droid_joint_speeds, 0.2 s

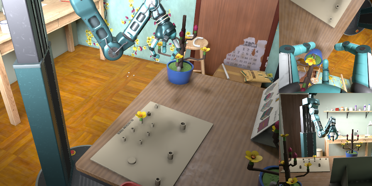R joints -10 19 125 -31 -111 -151, 459 17 248, 1 0 -100, -79 61 -1, 57, tips 0 -40 147, 31 18 141, -31 18 141. Torso joints 725. Base. Camera 248 -1156 824, 7 83 -55, 100 -8 0

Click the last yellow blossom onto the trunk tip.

[0.46, -0.48, 0.20, 0.02, 0.18, 0.22, 0.73, 0.000, 0.035, 0.010, -0.050, -0.027, -0.023, 0.054, -0.033, -0.024, 0.000, 0.000, 0.000, 0.00]
